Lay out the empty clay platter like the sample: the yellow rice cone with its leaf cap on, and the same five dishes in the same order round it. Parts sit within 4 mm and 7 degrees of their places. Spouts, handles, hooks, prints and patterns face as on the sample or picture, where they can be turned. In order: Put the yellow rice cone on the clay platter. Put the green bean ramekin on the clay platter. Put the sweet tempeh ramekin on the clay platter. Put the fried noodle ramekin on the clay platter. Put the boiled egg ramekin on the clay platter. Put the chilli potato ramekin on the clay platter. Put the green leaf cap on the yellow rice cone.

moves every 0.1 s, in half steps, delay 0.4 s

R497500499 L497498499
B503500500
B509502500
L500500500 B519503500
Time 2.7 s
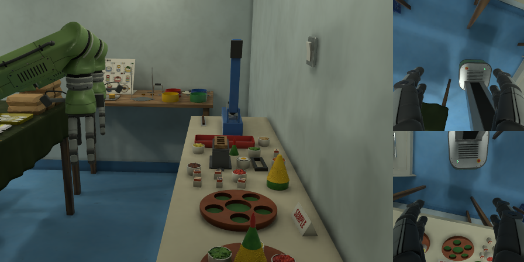C516 R434577479500600500479500598126t518426647i518574647m482574647r482426647e368536445 L420587569500600500521500402126t518574647i518426647m482426647r482574647e351547543

B529505500
B539506500
B546508500
R508502503 B552509500
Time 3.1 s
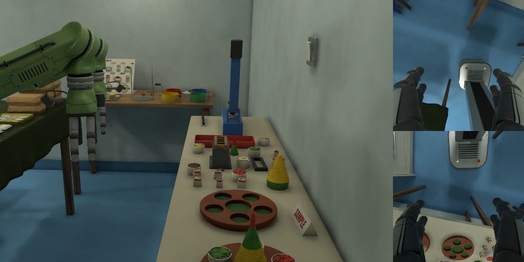C516 R436577479500600500479500598126t518426647i518574647m482574647r482426647e372536447 L422587570500600500521500402126t518574647i518426647m482426647r482574647e354547545

B556510500
B559510500
B559510501
B557510501
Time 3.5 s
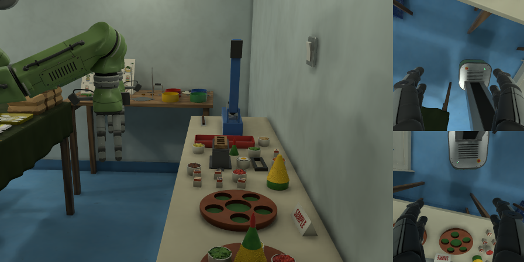C516 R455577487500600500479500598126t518426647i518574647m482574647r482426647e389536454 L440587577500600500521500402126t518574647i518426647m482426647r482574647e372547551

B555509500
B551508500
B545507500
B538507500
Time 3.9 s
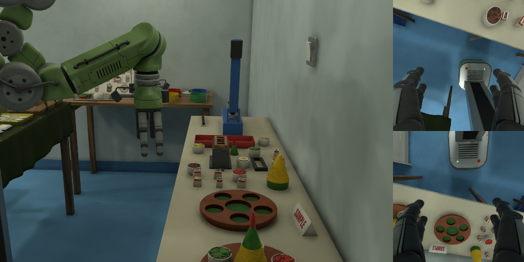C516 R478577496500600500479500598126t518426647i518574647m482574647r482426647e412536463 L463587587500600500521500402126t518574647i518426647m482426647r482574647e394547561

B529505500
B520504500
B510502500
hold
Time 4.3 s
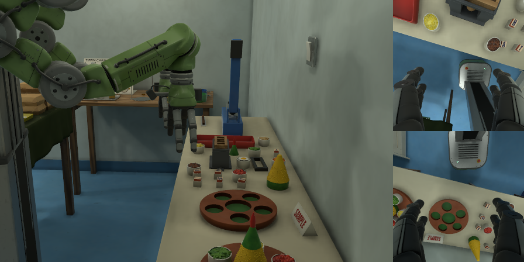C516 R496578503499600500479500598126t518426647i518574647m482574647r482426647e429536470 L482587594499600500521500402126t518574647i518426647m482426647r482574647e412547568

hold
hold
hold
hold
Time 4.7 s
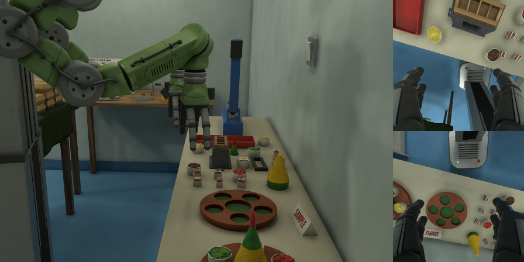C516 R501577506500600500479500598126t518426647i518574647m482574647r482426647e434536472 L487587596500600500521500402126t518574647i518426647m482426647r482574647e417547570

hold
hold
hold
hold
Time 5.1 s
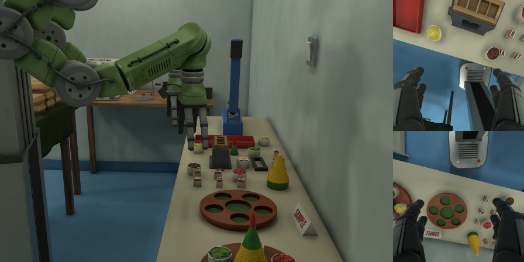C516 R500577505500600500479500598126t518426647i518574647m482574647r482426647e435536472 L486587596500600500521500402126t518574647i518426647m482426647r482574647e417547570

R499482498t500501500i500499500m500499500r500501500 L497482499500502500500t500499500i500501500m500501500r500499500
R508466503t500507500i500494500m500494500r500506500e516494506 L501462502499506498500t500493500i500507500m500507500r500493500
R531450517500498500500t500512500i500488500m500488500r500512500e542486522 L511436511499518498500t500488500i500512500m500512500r500488500e505486502
R556442531500496500500t500511500i500489500m500489500r500511500 L523418523500530500500t500489500i500511500m500511500r500489500
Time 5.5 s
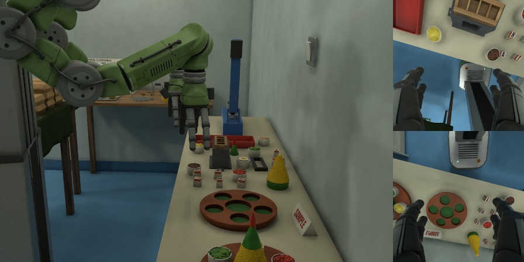C516 R501577505500600500479500598126t518426647i518574647m482574647r482426647e435536472 L486587596500600500521500402126t518574647i518426647m482426647r482574647e417547570

R578444541500494500500t500509499i500490499m500490499r500510499 L542420543501536502500t500491500i500511500m500511500r500489500
R587454548502494499500t500506500i500489500m500489500r500511500 L554436557501538502500t500494500i500511500m500511500r500489500
R593464550501494497500t500505500i500496500m500496500r500504500 L563456567500540500500t500495500i500511500m500511500r500489500
R594468549501494497500t500505500i500495500m500495500r500505500 L568470569500540500500t500495500i500511500m500511500r500489500
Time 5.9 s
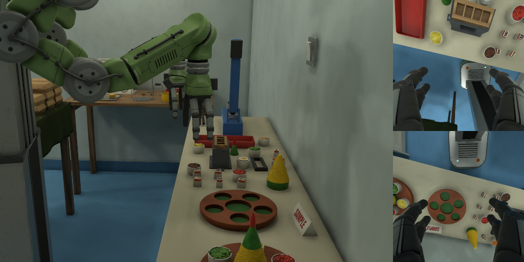C516 R507568508500600500477500597109t518437647i518563647m482563647r482437647e443532476 L488575598501600500509500400109t518563647i518437647m482437647r482563647e422541572

R594468549501494497500t500501500i500499500m500499500r500501500 L566480570500540500500t500493500i500511500m500511500r500489500e577476548
R592468548502494499500i500491500m500491500r500509500 L565486568501538497500t500492500i500511500m500511500r500489500e572476548
R592468548501494497500t500499500i500498500m500498500r500502500e588448545 L565486568501538497500t500492500i500504500m500504500r500495500e568472548
R594468548501494497500t500501500e586442544 L565486568501540497500t500492500i500505500m500505500r500495500e570468549
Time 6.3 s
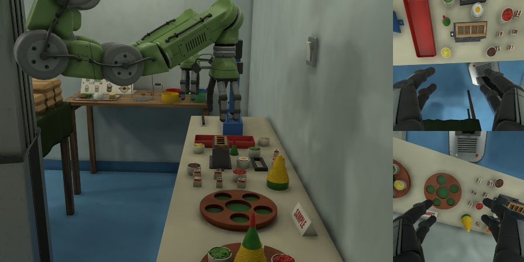C516 R526560519500600500473500596093t518445647i518554647m482554647r482446647e462524486 L501565612499600499481499402089t518555647i518450647m482450647r482550647e437530580

R594470549501494497500t500509500i500492500m500492500r500508500e588448545 L566486565503540497500t500491500e568464549
R594474548501496497500t500503500i500501500m500501500r500499500e588456545 L569488560504540498500t500502500i500504500m500504500r500496500e568462548
R588478545503496497500t500501500e582452541 L578484546502540499500t500496499i500512498m500512498r500488498e573458539
R580486540503496497500 L585482527501540497500t500496500i500501500m500501500r500499500
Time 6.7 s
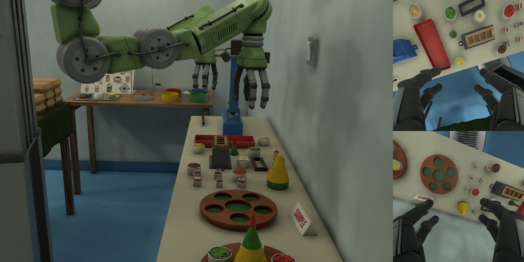C516 R546554529499600499469500595088t518445647i518550647m482550647r482450647e480513495 L515562626499600499454499411070t518545647i518459647m482459647r482541647e452523590

R555498527 L589482495501538497500t500492499i500506499m500506499r500494499
R527506513 L586480466503538497500t500498500i500495501m500495501r500505501
R507510501 L576482438503540497500
L569486421501540497500
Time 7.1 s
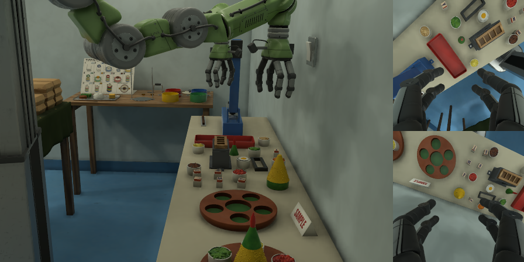C516 R564550539499600499466500594085t518449647i518550647m482550647r482450647e497503504 L531560637499600499431498428057t518540647i518467646m482467646r482533646e466514599

L566500414501540497500
L561516418501538497500
L550544433499536498500
L535562453499530498500
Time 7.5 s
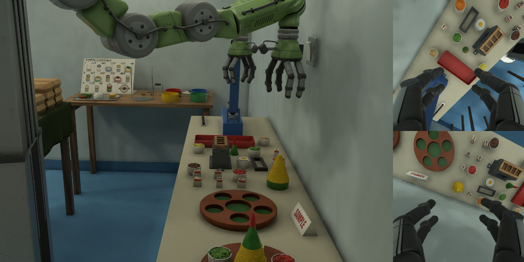C516 R568551541500600500466500594086t518449647i518551647m482551647r482449647e500502506 L548557627499600500414499450058t518537646i518463647m482463647r482537647e478508597

L516558476500518500500
L502538490
L495516498
L493504499501500497500
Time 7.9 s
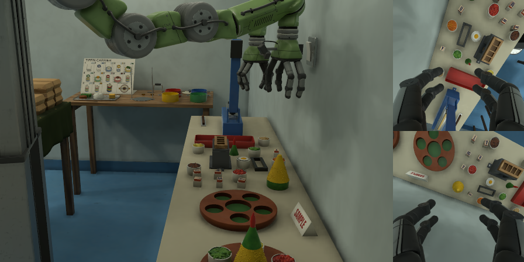C516 R568551541500600500466500594086t518449647i518551647m482551647r482449647e500502506 L559564613500600500404499473059t518538647i518463647m482463647r482537647e485509591

L495498498
hold
hold
hold
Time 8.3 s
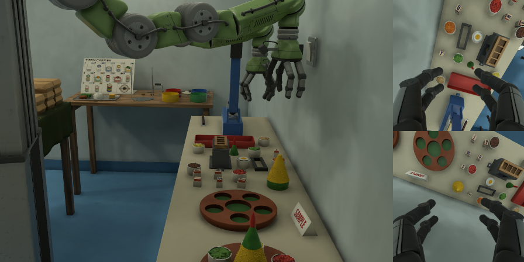C516 R568551542500600500466500594086t518449647i518551647m482551647r482449647e500502506 L560570613500600500403500476059t518538647i518463647m482463647r482537647e486511590

R496498495 L496496495
R495498493 L493496494
hold
hold
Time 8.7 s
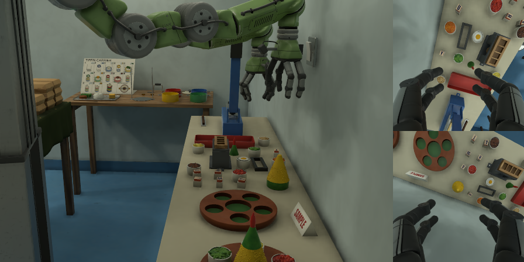C516 R568551541500600500466500594086t518449647i518551647m482551647r482449647e500502506 L560570613500600500403500476059t518538647i518463647m482463647r482537647e485511590

hold
hold
R497500497 L497500499
R497508497 L495508498e503510501
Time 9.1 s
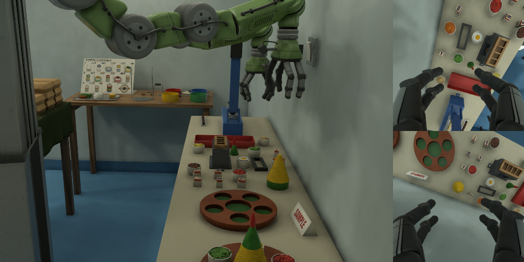C516 R568551541500600500466500594086t518449647i518551647m482551647r482449647e500502506 L560570612500600500403500476059t518538647i518463647m482463647r482537647e485512590

R497522497e503520501 L495520498e503524501
R497534497e503532501 L495534498e504536500
R497542497e505544502 L497542499e505542502
R497552499e505554502 L497552497e505550502
R497562499e505558502 L497558497e504552500
